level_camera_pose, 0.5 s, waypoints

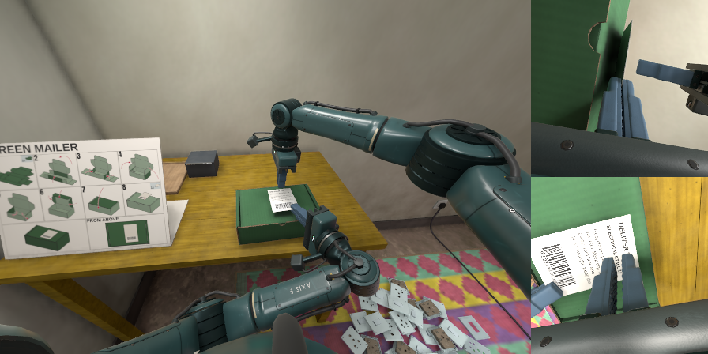R 48 330 435, -2 100 2, -14 -2 99, 7. L 84 358 348, -42 13 90, -1 -99 14, 0. Base. Camera 1233, 0 58 81, 100 0 0
R512583359498600502486498599007 L521589337458513590499401514000 B500500500

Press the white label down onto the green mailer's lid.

R512589358498600502486498599009 L521589337456513589499401514000
